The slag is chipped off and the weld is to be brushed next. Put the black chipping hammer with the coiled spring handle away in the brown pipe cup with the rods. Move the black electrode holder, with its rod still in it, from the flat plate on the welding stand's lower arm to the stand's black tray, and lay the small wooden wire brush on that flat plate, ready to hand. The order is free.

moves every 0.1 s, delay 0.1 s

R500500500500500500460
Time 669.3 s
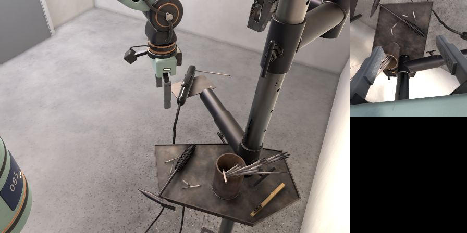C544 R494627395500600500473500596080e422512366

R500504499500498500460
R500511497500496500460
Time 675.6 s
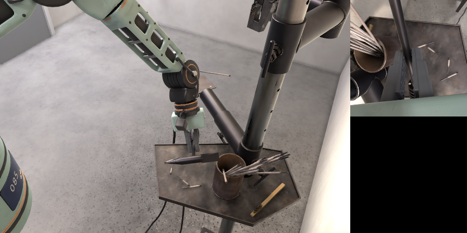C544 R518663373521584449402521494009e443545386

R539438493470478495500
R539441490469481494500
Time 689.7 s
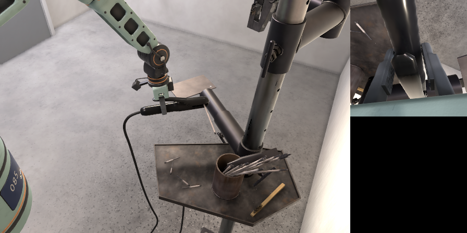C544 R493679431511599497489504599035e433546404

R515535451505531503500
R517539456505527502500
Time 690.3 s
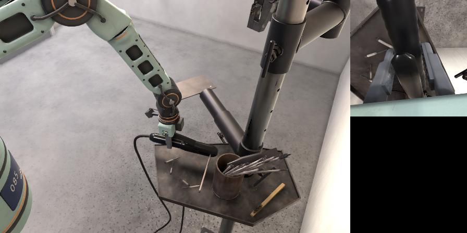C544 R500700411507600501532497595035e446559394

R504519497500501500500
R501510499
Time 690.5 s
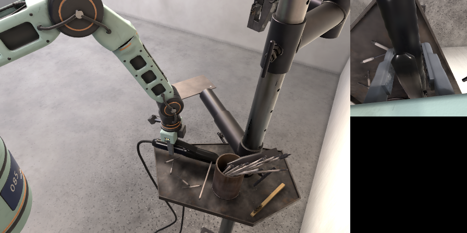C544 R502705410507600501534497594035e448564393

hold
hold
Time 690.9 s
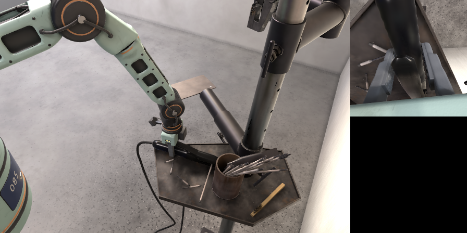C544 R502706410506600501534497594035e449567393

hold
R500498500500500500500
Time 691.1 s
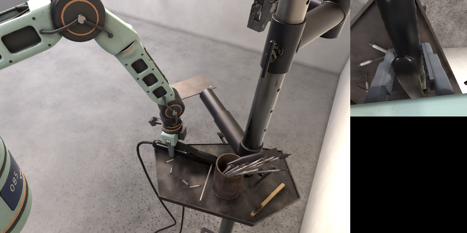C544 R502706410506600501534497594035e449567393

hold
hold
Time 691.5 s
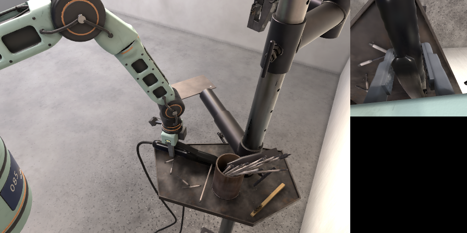C544 R502706410506600501534497594035e449567393

hold
hold
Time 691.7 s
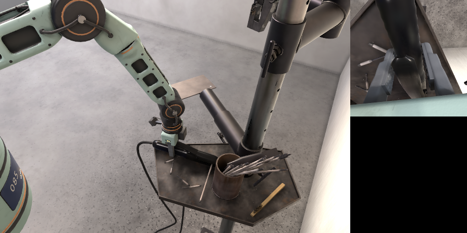C544 R502706410506600501534497594035e449567393

hold
R499499500500500500512
hold
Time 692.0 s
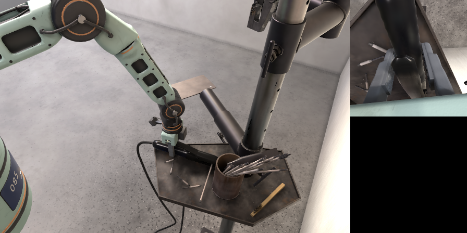C544 R502706410506600501534497594035e449567393

hold
hold
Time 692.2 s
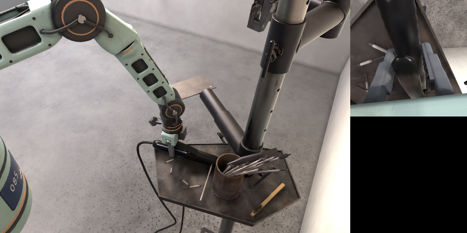C544 R502706410506600501534497594039e449567393

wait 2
R500495499500500499500
R499488499
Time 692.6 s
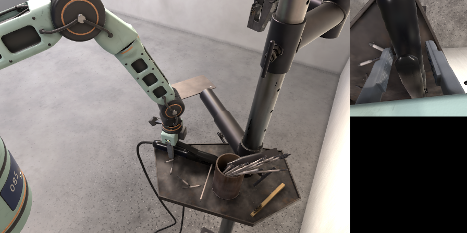C544 R502706410506600501534497594047e449567393

R500474498501501499500
R501464494502503500476
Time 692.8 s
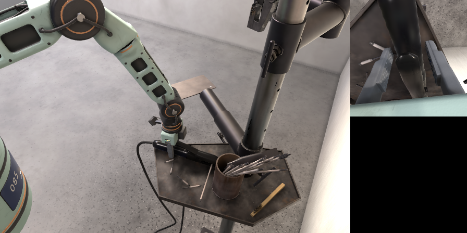C544 R502705410507600501534497594047e449566393

R505461485505508501500
R508466474508514501500
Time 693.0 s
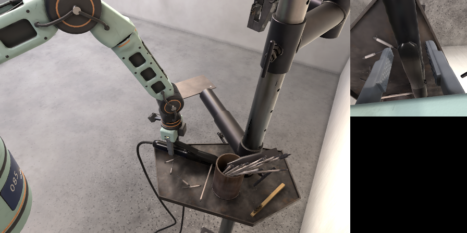C544 R502700410507600502535496594047e448561392

R513479461512521502500
R516491451515526502500
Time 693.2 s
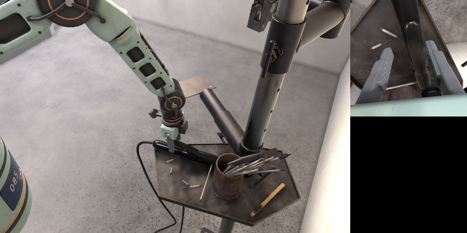C544 R503693406507600505541493591047e448555387

R519501445517530502500
R521505442518531502500
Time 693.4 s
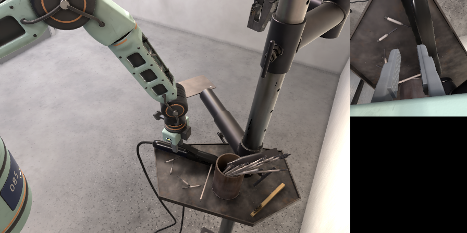C544 R506691399507599512553486583023e451553376

R522506441518532502500
R524506441519532502500
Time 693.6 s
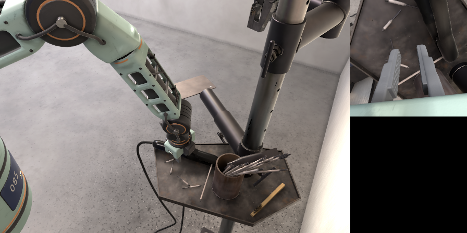C544 R509692389509598520568479571023e454553363

R527507442520532502500
R529509444520531503500
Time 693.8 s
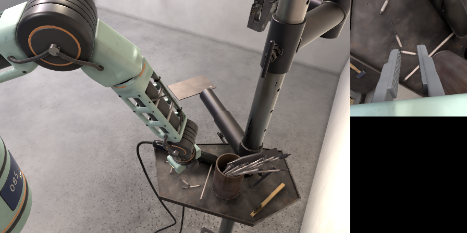C544 R513693379512595528580474554023e457556348

R532510446521530503500
R534511448521530503500
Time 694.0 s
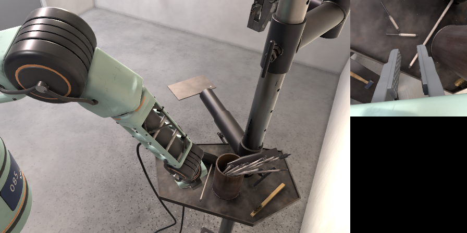C544 R518694369517592537589470535023e457561333

R536511447522530502500
R537511448522530502500
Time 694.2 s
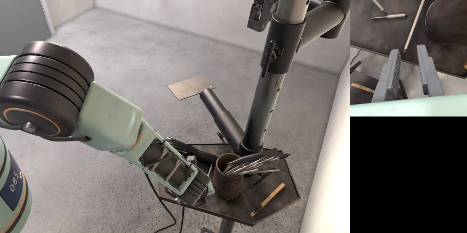C544 R524696361522587544594469515023e456567321

R538509453522530502500
R541507463521530503500
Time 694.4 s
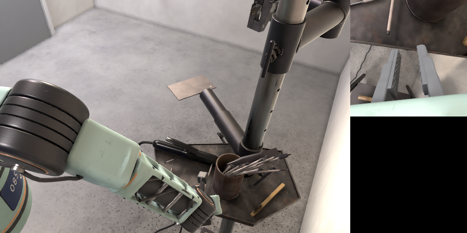C544 R530698352529581550595469494023e455575311

R545502481521530504500
R549497499520530505500
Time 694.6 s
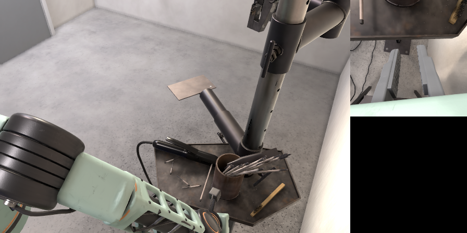C544 R537700344537575554593473474023e453582305

R553492518520530505500
R555490530518529505500
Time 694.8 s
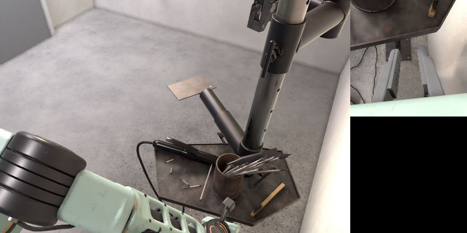C544 R545700342544570556587480455023e453588304

R553491535516525505500
R547492535513520504500
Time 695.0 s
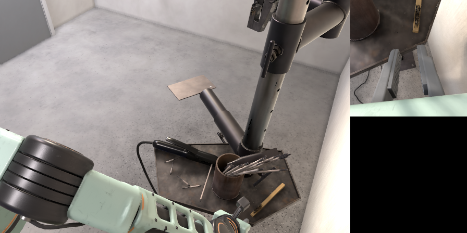C544 R554698346552565555579489439023e455593307

R536496528508513503500
R524498521505508501500
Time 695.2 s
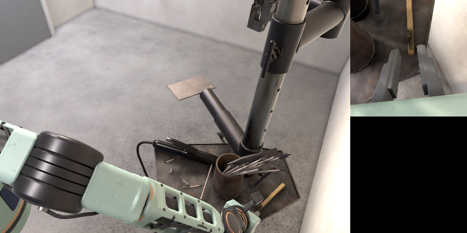C544 R562697352557562553570497429023e457597314

R514499512
hold
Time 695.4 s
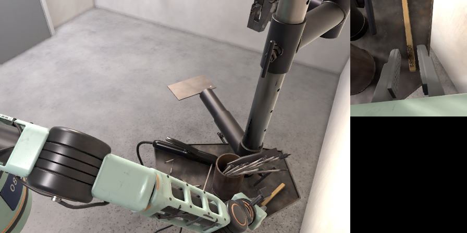C544 R567696356559561552566500425023e459599319

hold
R500499501
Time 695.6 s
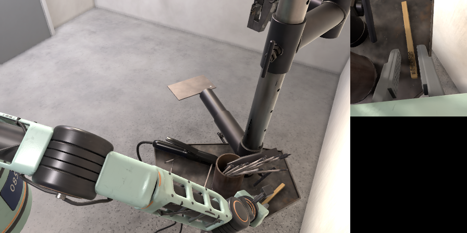C544 R569697357560561552565501424023e459601320

hold
hold
hold
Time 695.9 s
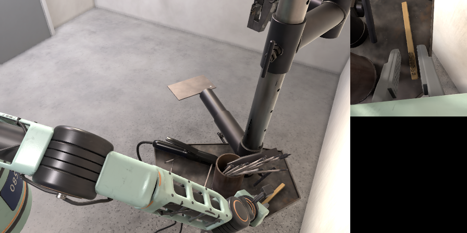C544 R569696358560561552565501424023e459601320

R502503502
R505508504
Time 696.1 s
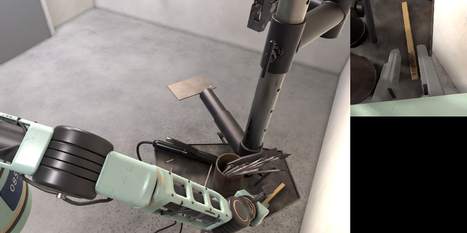C544 R569696358560561552565501424023e459601320

R510516508
R513521511500499500500
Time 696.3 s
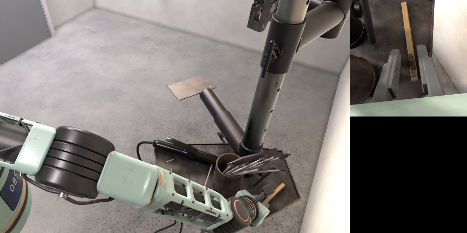C544 R570698358560561552565501424023e459602322

R512523512
R510522509
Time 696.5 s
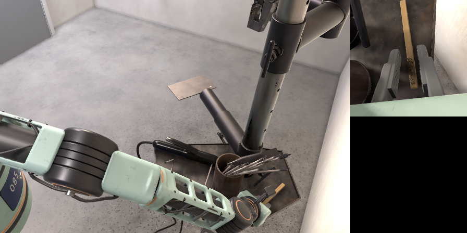C544 R572702360560561553566501425023e460608326

R505516506
R503510502
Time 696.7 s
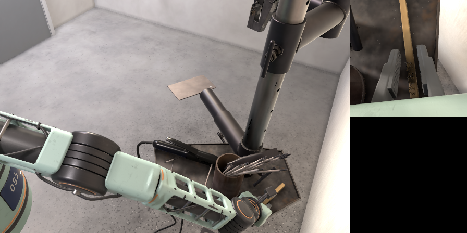C544 R574706362559561553566501425023e459616331

R501505501
R500502500
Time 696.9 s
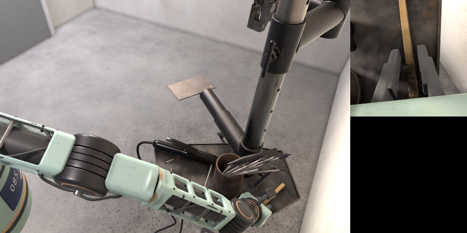C544 R574707362559561553566501425023e458620333

hold
R499500500500500500477
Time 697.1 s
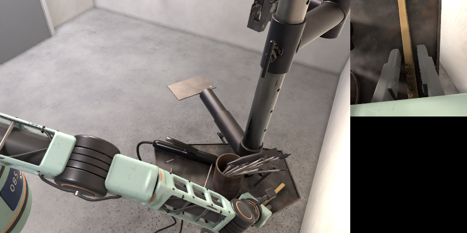C544 R574707362560561553566501425023e458622334

hold
hold
hold
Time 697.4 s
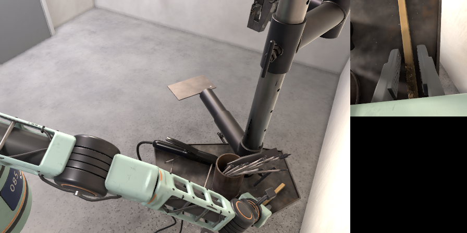C544 R574707362560561553566501425023e458622334

hold
R500499500
